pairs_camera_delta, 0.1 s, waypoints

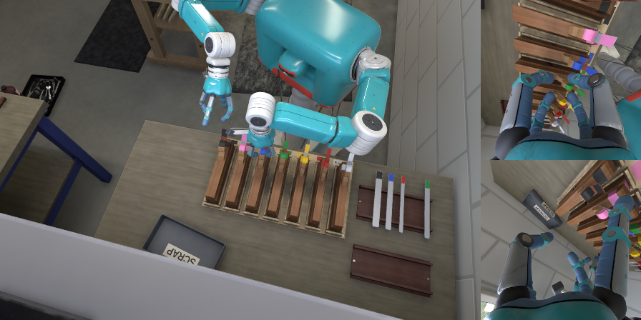R -77 -138 989, -9 88 47, 96 21 -20, 36, tips 0 -24 123, 90 0 114, 0 25 123, -92 0 112. L 66 -36 990, 7 42 90, -71 -62 34, 33, tips 0 23 123, 23 0 123, 0 -23 123, -23 0 123. Base. Camera 1126, -7 -43 -90

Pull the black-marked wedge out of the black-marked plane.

R: position x=+3 y=-5 z=+12 rotation rx=+3.7 ry=-1.5 rz=-1.5 grip=+1 thumb thumb_x=+0 thumb_y=+0 thumb_z=+0 index index_x=+4 index_y=+0 index_z=-4 middle middle_x=+0 middle_y=+0 middle_z=+0 ring ring_x=-4 ring_y=+0 ring_z=-4 | L: position x=+0 y=-1 z=+0 grip=+1 thumb thumb_x=+0 thumb_y=+0 thumb_z=+0 index index_x=+0 index_y=+0 index_z=+0 middle middle_x=+0 middle_y=+0 middle_z=+0 ring ring_x=+0 ring_y=+0 ring_z=+0 | base forward=+0 left=+0 turn_left=+0.0
